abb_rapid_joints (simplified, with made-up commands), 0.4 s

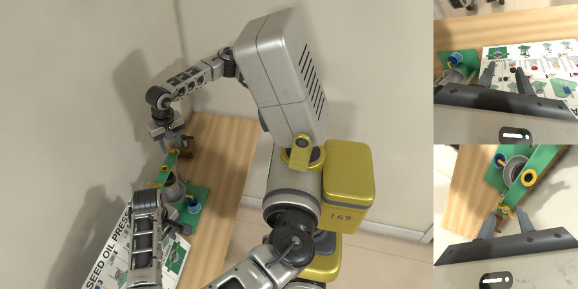R joints 97 37 -90 97 -84 93 -74, 460 -145 260, 0 0 -100, 71 70 0, 44. L joints 102 53 -97 123 97 -88 48, 363 186 242, 0 0 -100, 35 94 0, 44. Torso joints 466. Base. Camera 79 511 1049, 21 -64 -74, -97 -24 -7
T_ROB_R: MoveAbsJ [97.2,36.6,-90.5,96.6,-84.0,93.1,-74.4], v10, fine, tool0;
T_ROB_R: g_MoveTo 44.3;
T_ROB_L: MoveAbsJ [101.9,53.1,-97.3,122.5,97.4,-87.9,48.2], v10, fine, tool0;
T_ROB_L: g_MoveTo 44.3;
Set_torso [466.3];
Set_base [0.0,0.0,0.0];

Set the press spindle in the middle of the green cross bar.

T_ROB_R: MoveAbsJ [98.8,42.9,-91.1,94.7,-83.4,94.2,-96.2], v150, fine, tool0;
T_ROB_L: MoveAbsJ [101.9,53.0,-97.3,122.5,97.5,-88.0,48.2], v10, fine, tool0;
